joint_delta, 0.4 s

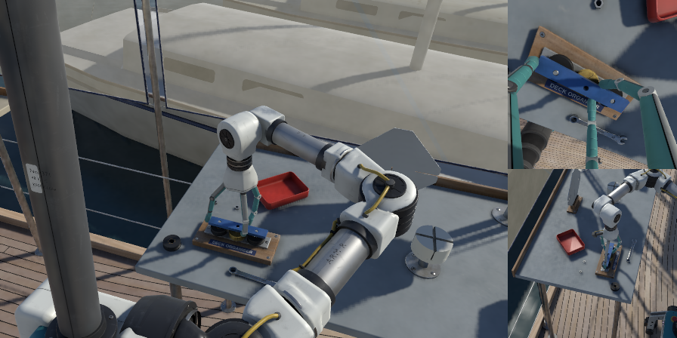R joints 111 32 -97 94 -81 92 -27, 539 -70 60, 0 -5 -100, -2 -100 5, 78, tips 0 -98 199, 17 9 202, -17 9 202. Torso joints 245. Camera -216 -291 855, 77 20 -61, 28 -96 4

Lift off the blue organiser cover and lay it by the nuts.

R512499508494511514497485t500505502i490495497m511495497
